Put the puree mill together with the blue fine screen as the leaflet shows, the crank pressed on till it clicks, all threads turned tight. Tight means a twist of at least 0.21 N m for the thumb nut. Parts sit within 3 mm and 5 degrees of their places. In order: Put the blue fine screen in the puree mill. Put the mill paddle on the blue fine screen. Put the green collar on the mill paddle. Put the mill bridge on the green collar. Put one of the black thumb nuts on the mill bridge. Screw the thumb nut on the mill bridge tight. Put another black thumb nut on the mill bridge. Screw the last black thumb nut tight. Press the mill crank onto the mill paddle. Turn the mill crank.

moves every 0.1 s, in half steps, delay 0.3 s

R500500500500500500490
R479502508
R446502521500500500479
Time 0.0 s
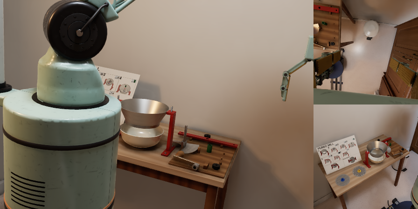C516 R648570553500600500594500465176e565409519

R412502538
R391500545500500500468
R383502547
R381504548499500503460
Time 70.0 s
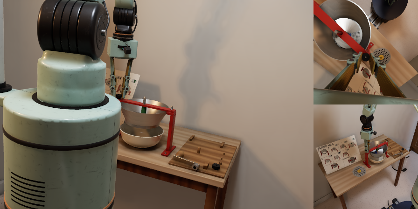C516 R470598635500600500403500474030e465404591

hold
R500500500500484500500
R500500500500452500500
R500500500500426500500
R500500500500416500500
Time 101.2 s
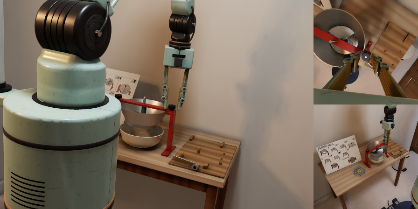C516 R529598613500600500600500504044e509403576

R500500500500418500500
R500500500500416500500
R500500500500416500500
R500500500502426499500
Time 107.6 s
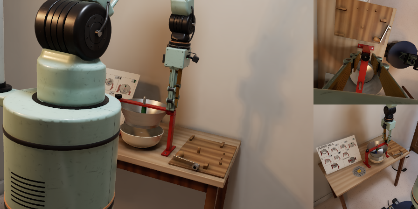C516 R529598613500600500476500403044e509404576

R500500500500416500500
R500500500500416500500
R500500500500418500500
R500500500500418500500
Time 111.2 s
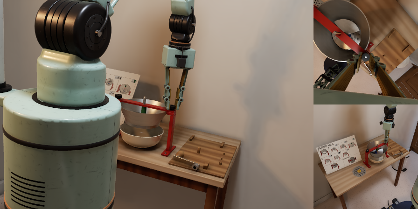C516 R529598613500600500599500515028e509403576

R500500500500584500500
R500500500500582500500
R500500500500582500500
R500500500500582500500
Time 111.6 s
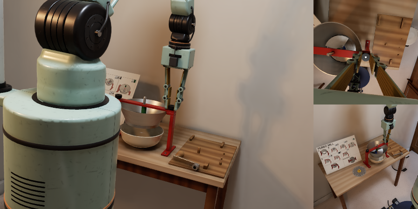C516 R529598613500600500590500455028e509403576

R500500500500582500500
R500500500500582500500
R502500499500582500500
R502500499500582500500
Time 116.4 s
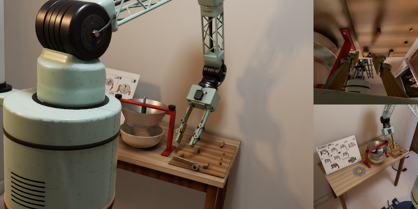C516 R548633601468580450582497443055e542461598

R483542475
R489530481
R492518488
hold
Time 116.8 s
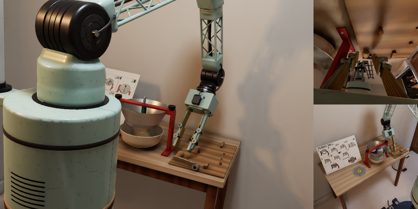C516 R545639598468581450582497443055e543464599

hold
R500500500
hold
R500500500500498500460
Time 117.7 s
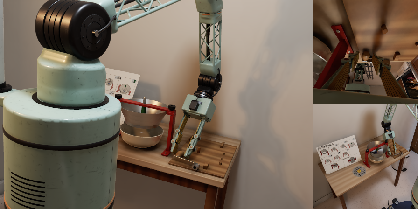C516 R544643595469581450582497443047e543466600

hold
hold
R502464499
R505426497501502497500
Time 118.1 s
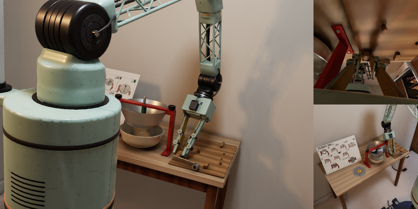C516 R544643595469581450582497443030e543466600

R509392496505502496500
R512380497506502495500
R510374502505502497500
R506372508505502496500
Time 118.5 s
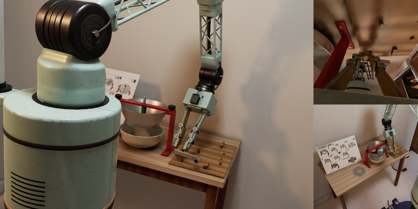C516 R544633594470582452582496442030e542459598

R500378518501506488500
R492384526495514480500
R487402533487528468500
R482418537481540460500
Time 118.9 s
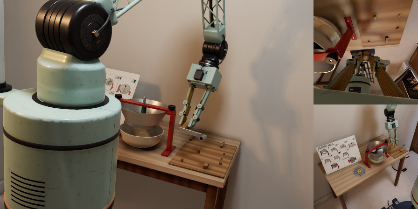C516 R546607595473587458581496441030e536433586

R478434542479544457500
R476444542480544454500
R473452546484544452500
R471460547486544451500
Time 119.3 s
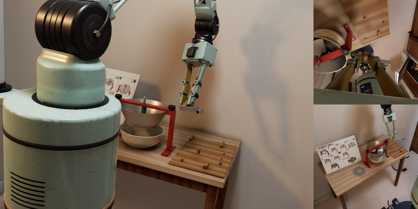C516 R543588602485589456561473426030e522416582

R470466550489542450500
R469474550493542448500
R465480552497542446500
R465484552498540445500
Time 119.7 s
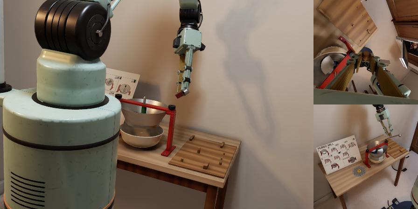C516 R538578611500586449521451416030e508413586

R463488553502540444500
R462492556506540444500
R460498559511538444500
R460504561513536443500
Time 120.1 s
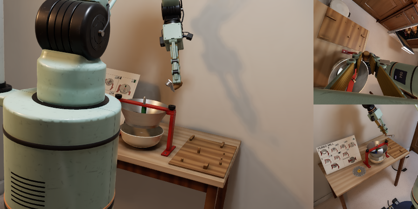C516 R531574622517582445474450417030e494415594

R458510560515532444500
R460516557516528450500
R468520544515522462500
R479520530509514473500
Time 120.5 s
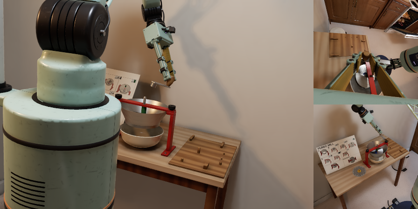C516 R522573635534576444436475427030e480421603

R489512514505506487500
hold
R500500500503500501500
hold
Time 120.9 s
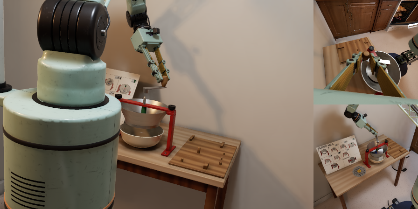C516 R516577643545570444423499437030e470429611

R500500500
R502502499
R500510500498500501500
R498518501
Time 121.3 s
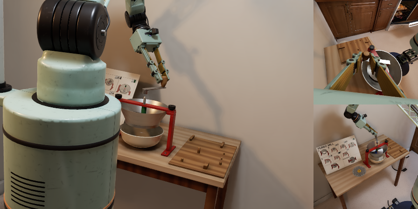C516 R516577643545571446423500437030e469430611

R498522501497500499500
R498520501
R498512501500498500500
hold
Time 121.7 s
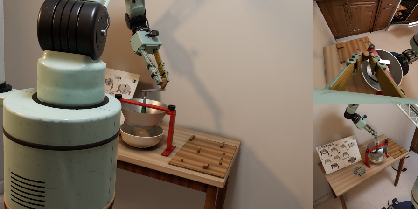C516 R516580643545570445422500437030e469431612

hold
hold
R502512499
R502520499
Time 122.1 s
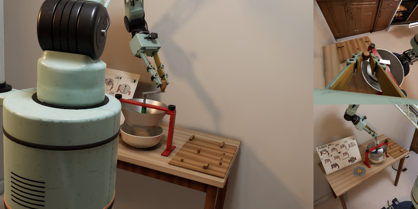C516 R516582643545570445423500436030e469434613

R500518500
hold
R500500500
hold
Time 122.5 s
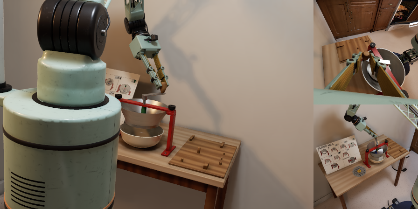C516 R516585643545570444423499436030e469435614

R500500500502502499526
hold
hold
hold
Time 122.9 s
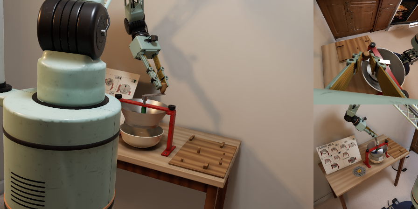C516 R516585643545570444423499436030e469436614

hold
hold
R499498503501498502500
R489480514501496506500
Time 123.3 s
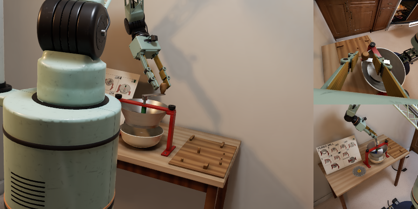C516 R516585643545570444422500437056e469436614

R476460525502492513500
R473452517503476530500
R475458499504462549500
R478468477505454557500
R477482471505450557500
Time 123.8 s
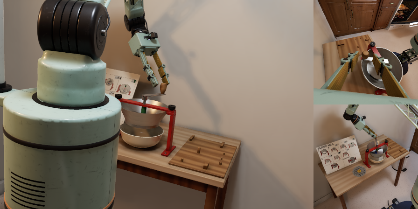C516 R514581646544572446425497434056e468432613

R479494466507448552500
R482498467510450548494
R483502464513450545500
R484504466513448540500
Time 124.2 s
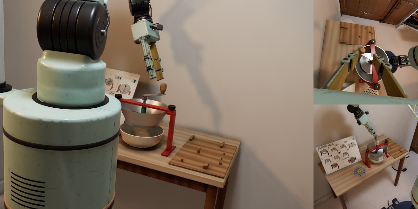C516 R508574643531586460455476414056e471414599

R485508465515448535500
R485510465517448532500
R486512462517446527500
R486514462517446521500
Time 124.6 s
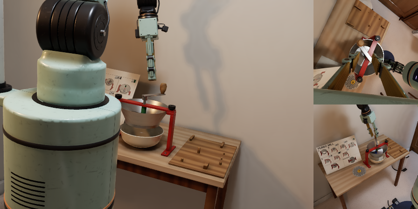C516 R504575636515596476498476403050e476401586

R487520464516450515500
R490522469514456511500
R493522477511468508500
R496518487506478504500
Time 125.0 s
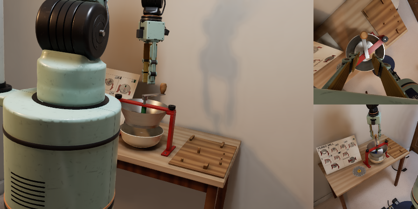C516 R501577629505599491540490409050e480393576

R497512495
R497504499501496502500
hold
hold
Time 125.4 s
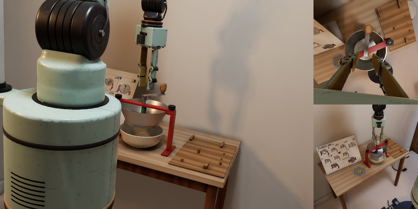C516 R500582624501600500562500422050e483392573

R500522500498502501464
R501542502
R501538502500500500460
R500512500500500500460
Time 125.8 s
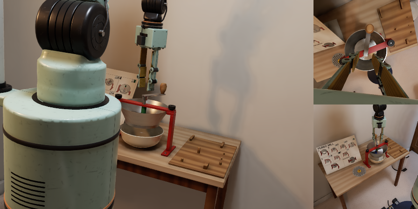C516 R499582624500600501564500423050e483392573

R501496497502500499500
R500498500
hold
hold
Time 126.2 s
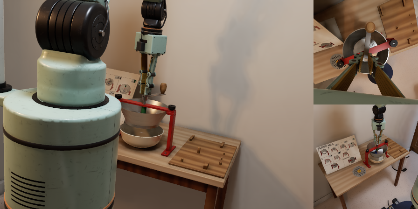C516 R499588624500600500563500422012e485396578

R500504500
R500512500
R500520500
R501520502
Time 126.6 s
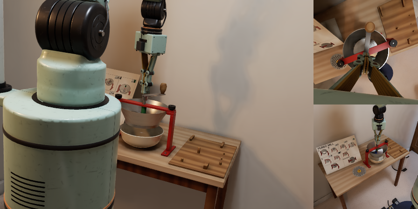C516 R499588624500600500563500422000e485396578

R500520500
R502524499
R503526501
R503526501
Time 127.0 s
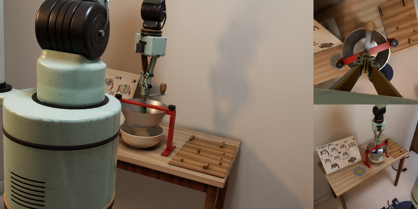C516 R499590624500600500563500422000e485397579

hold
hold
R503516501
R503506501
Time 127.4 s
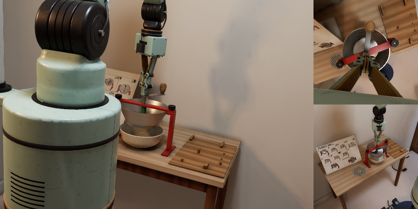C516 R499590624499600500563500422000e486398580

R502496499
R502490499501500497536
R500490500
hold
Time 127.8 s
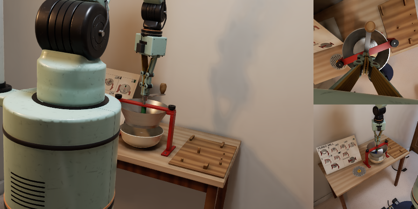C516 R499590624499600500563500422000e486397579

hold
hold
R500498500
hold
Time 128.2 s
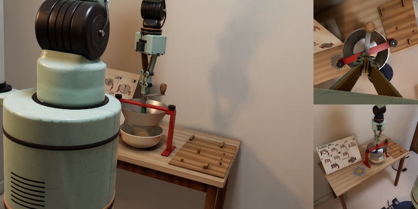C516 R500589624501600500563500422000e485396578

hold
hold
hold
R500504500
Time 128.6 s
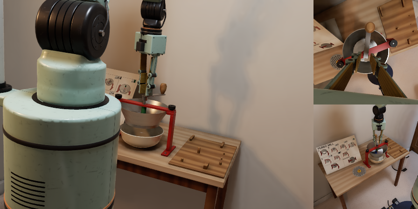C516 R500589624501600500563500422042e485396578

R500516500
R500530500
R500528500
R500516500
hold
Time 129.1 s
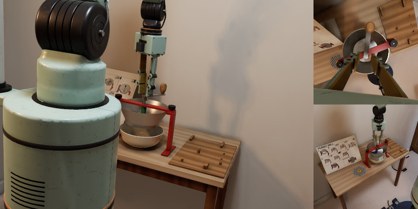C516 R500590624501600500563500422042e485397579

R500500500
R500500500500500500460
R500500500500500500460
R500500500500500500460
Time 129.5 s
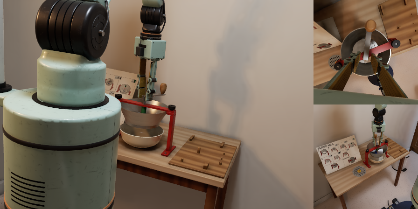C516 R500594624501600500563500422042e486400582

hold
R500500500500500500470
hold
hold
R500498500
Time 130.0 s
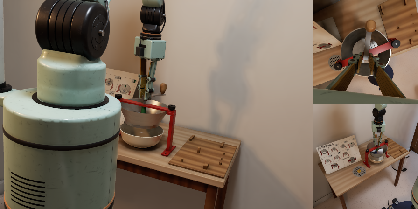C516 R500594624501600500563500422024e486400582

R500494500
R500492500
hold
R500494500
hold
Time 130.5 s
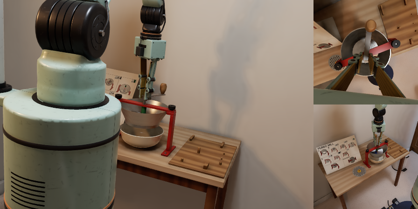C516 R500593624500600500563500422023e486400582

hold
R500498500500520500500
R500502500500542500500
R500504500500560500500
R500502500500568500500
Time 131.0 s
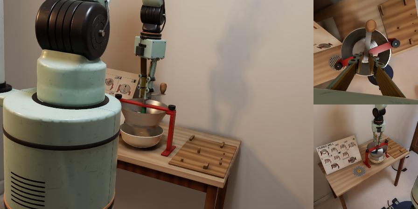C516 R500593624500600500562500422023e486399581

R499500498500572500500
R499500498500572500500
R500500500501568502500
R500500500501558502500
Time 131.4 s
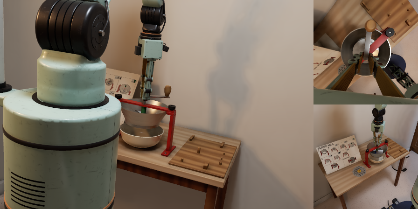C516 R500594624500600500521499402023e486400582

R500500500500544500500
R500500500500530500500
R500500500500516500500
hold
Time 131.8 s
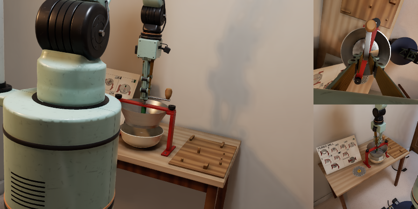C516 R499594624500600500475500403023e486400582

hold
R500500500500500500527
hold
hold
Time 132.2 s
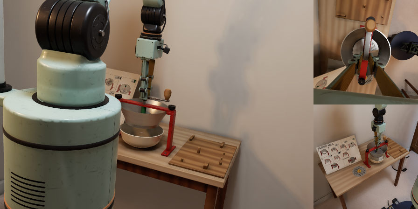C516 R499594624500600500465500406023e486400582

hold
hold
hold
R500496500
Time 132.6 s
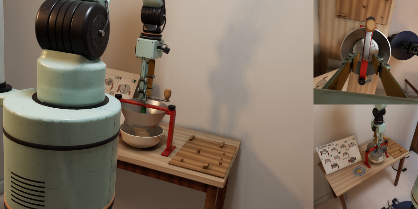C516 R499594624500600500465500406050e486400582

R500468500
R500434500
R499404498
R500392500
R500394500
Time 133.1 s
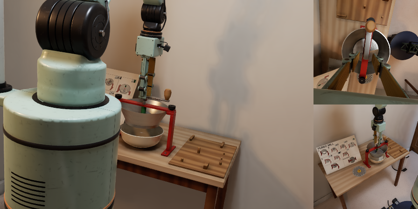C516 R500589624500600500465500406050e486398580

R500404500
R500430500
R500452500
R500478500
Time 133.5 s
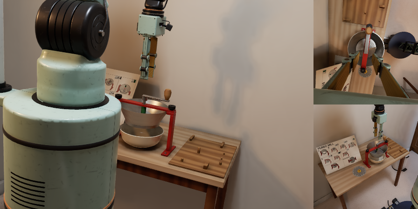C516 R499567624500600501465501406050e481385565

R500494500
hold
hold
hold
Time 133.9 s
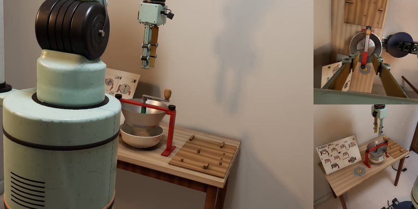C516 R499558624500600500465500406050e478379556

hold
hold
hold
hold
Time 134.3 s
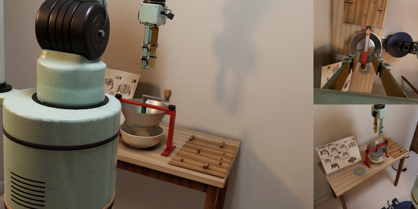C516 R500559624500600500465500406050e478380557

hold
hold
hold
hold
